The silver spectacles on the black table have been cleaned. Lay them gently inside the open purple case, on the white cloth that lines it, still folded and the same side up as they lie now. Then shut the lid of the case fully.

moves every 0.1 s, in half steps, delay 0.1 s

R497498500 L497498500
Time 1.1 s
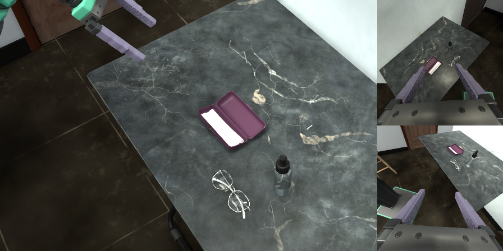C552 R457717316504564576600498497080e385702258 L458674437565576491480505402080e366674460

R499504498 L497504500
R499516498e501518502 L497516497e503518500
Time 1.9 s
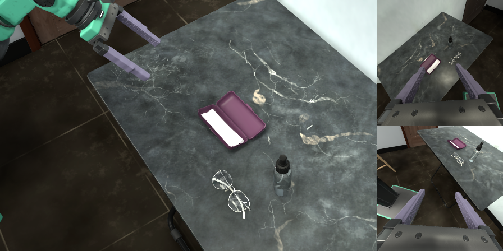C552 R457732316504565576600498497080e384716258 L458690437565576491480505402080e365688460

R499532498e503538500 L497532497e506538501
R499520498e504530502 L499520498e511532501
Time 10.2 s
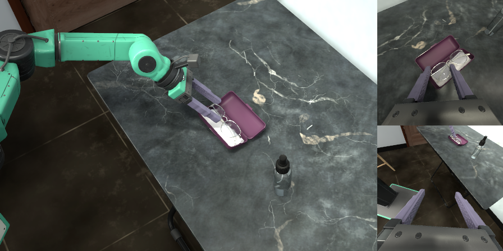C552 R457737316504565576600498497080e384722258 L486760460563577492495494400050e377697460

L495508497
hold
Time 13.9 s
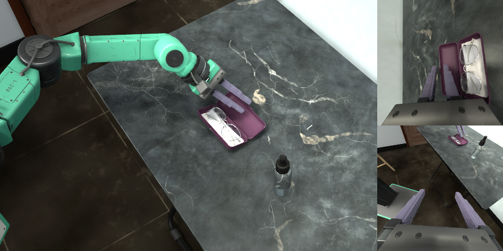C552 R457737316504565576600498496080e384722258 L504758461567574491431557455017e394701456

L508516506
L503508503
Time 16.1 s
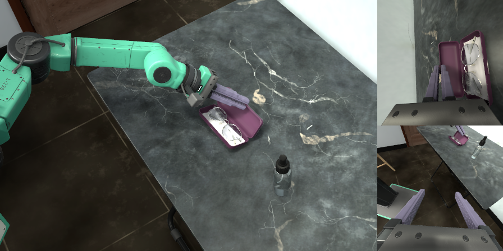C552 R457737316504564576600498497080e385722258 L502753460582557502447577465005e383698459

L482490484516502476500e478494505
Re500502503 L483492486512502483500e481504503
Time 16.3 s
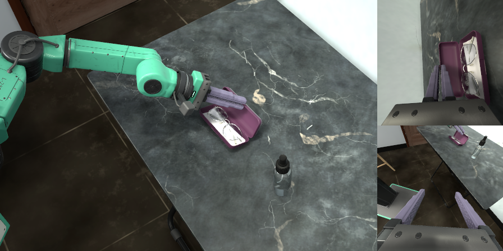C552 R457737316504564576600498497080e385722258 L501752459588547505456585471005e380697459

Re500502503 L485494492510500487500e478518502
L488494495510498487500e477528501
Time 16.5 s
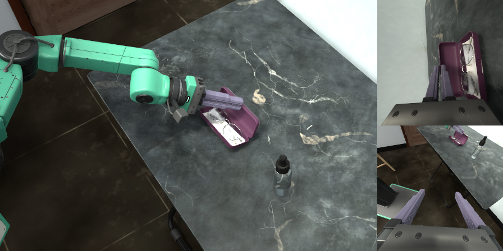C552 R457737316504564576600498496080e385722258 L500751458590542506460588475005e379698460

Re502498499 L485494494513498481500e469548497
L482492491516500476500e455572493
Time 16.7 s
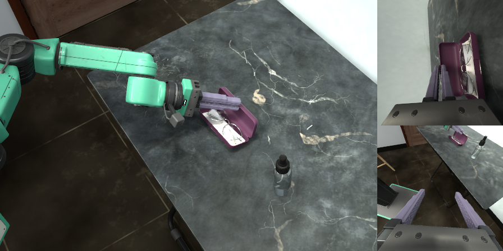C552 R457738316504565576600498497080e385723258 L498751458593535508467592479005e374705460

L485492489515500477500e460584484
L487496487512500483500e468584477
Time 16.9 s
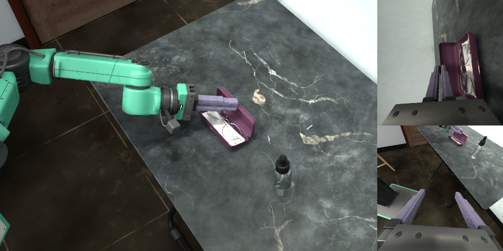C552 R457737316504565576600498497080e385722258 L497750457596525510476596485005e369714458

L492498491508500491500e482554481
hold
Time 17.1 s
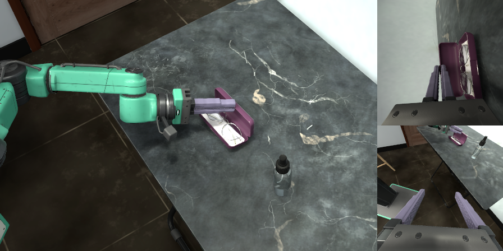C552 R457737316504565576600498497080e385722258 L496750456597520512482598488005e366721456

L497498497
hold
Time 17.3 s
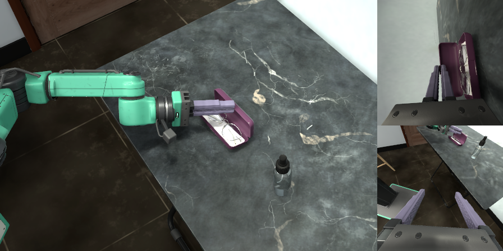C552 R457737316504565576600498496080e384722258 L496750456597519512482598489005e366721456

hold
L497496500499500498515
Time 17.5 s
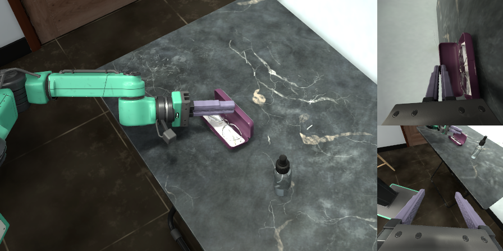C552 R457737316504565576600498496080e384722258 L496750455597519512482598489005e366721456

hold
hold
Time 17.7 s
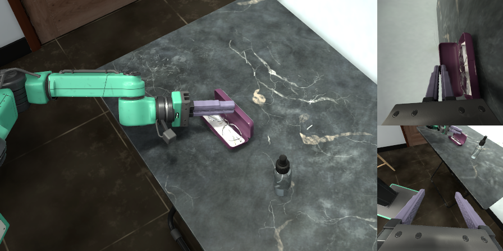C552 R457737316504565576600498496080e384722258 L496750455598519511483598488005e366721455

hold
hold
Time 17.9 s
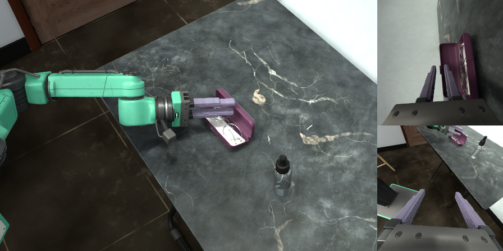C552 R457737316504565576600498496080e384722258 L496750455598519511483598488020e366721456

L486494493
L473488483500502500500
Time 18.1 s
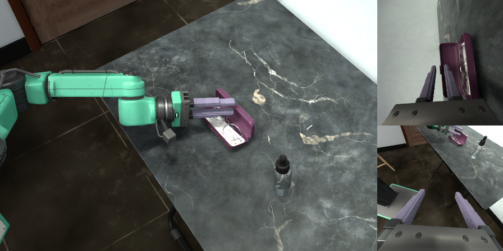C552 R457737316504565576600498497080e385722258 L495750455598519511483598488020e365721455

L474472485498502504500
L487454490495500507500
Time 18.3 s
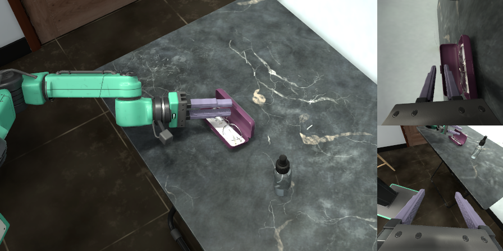C552 R457737316504565576600498497080e385722258 L492748454598519511482598488020e363719456

L511460501493500511500
L534476513493500511500
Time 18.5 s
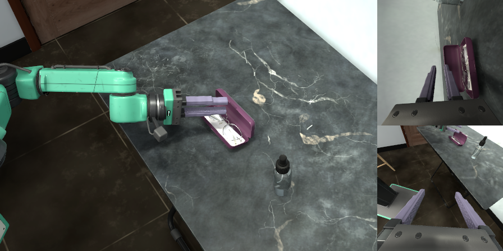C552 R457737316504564576600498497080e385722258 L492743453597523510479597486020e364712458

L549494519494500508500
L550510523495500507500
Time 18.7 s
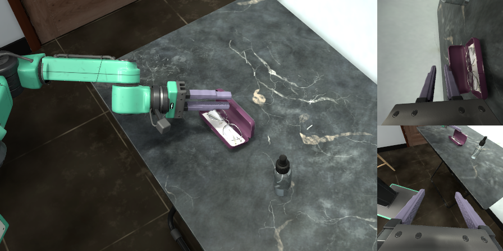C552 R457737316504564576600498496080e385722258 L496742455596527510475595484020e371707460

L534518516497500505500
L514520507498500504500
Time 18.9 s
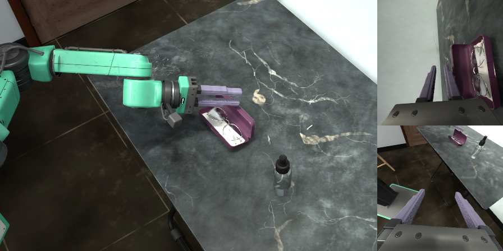C552 R457737316504565576600498496080e385722258 L501743457595529509473595482020e374705460

L492514496495500507500
L474504485492500512500
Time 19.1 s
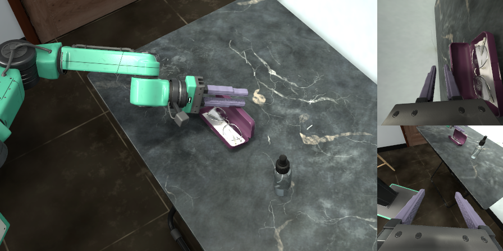C552 R457737316504565576600498496080e384722258 L503746458595531509471594481020e377703460

L469500482492500515500
L472502485492500515500
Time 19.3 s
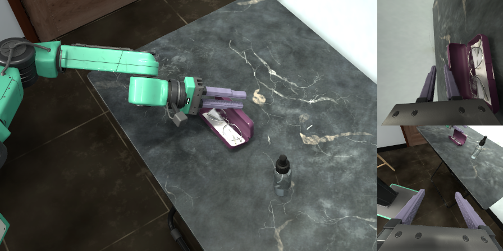C552 R457737316504564576600498496080e384722258 L500746456593536507466591478020e376701460

L476504486492500515500
L476506486490500513500
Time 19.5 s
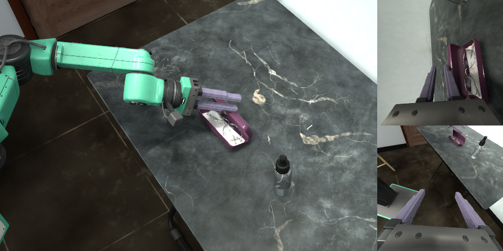C552 R457737316504564576600498496080e384722258 L497747454591542506461588475020e374700460

L477504485490500513500
L479504484492500515500
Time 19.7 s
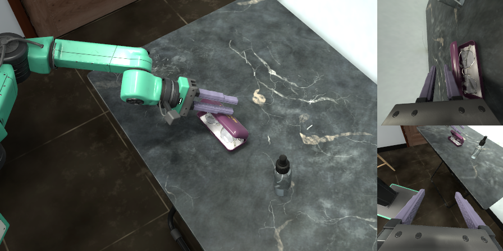C552 R457737316504565576600498497080e385722258 L495748453588547505456585471020e373699460

L480508485490502516500
L483508488489502515500
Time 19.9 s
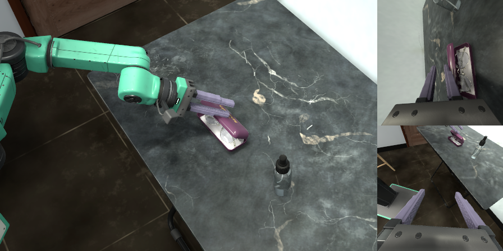C552 R457737316504565576600498497080e385722258 L493748451585552503451582469020e373698460

L481514490492500512500
L481518487495500509500
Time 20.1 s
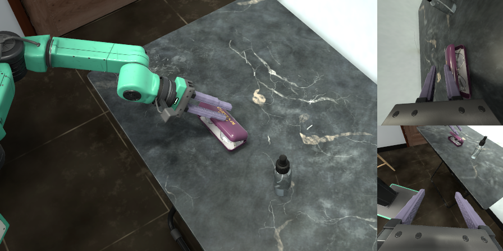C552 R457737316504564576600498497080e384722258 L491749450583556501448578466020e372698460

L485516489495500507500
L489512493
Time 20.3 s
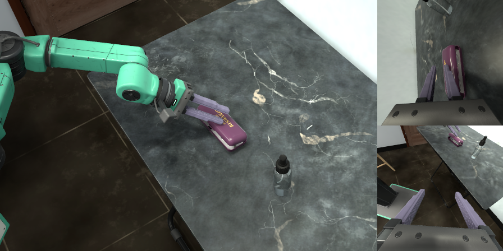C552 R457737316504565576600498497080e384722258 L489752449580559499444575464020e372698460

L492510496
L495506497
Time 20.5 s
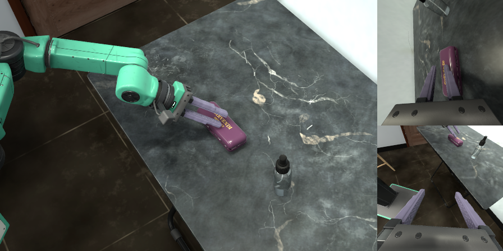C552 R457737316504565576600498497080e384722258 L488754448580560499444574463020e372698460

hold
L499502498
